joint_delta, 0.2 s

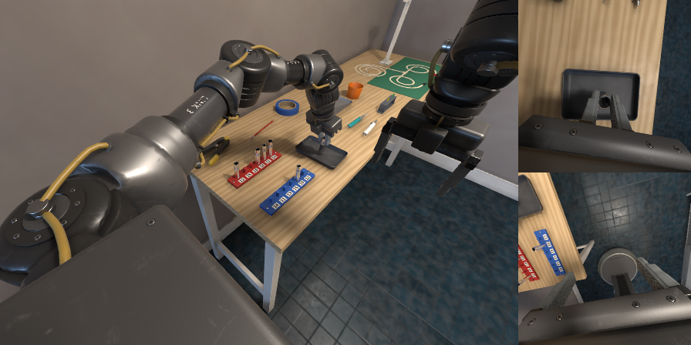R joints 134 -17 -128 75 -47 53 -172, 521 68 267, 0 0 -100, 0 -100 0, 110. L joints 95 27 -113 52 -58 9 112, 745 350 71, 34 -4 -94, -13 -99 0, 20. Torso joints 724. Camera 109 57 572, 50 49 -71, 70 -72 0

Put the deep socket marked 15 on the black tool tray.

R500501501501500499500500 L489501502500509493500480
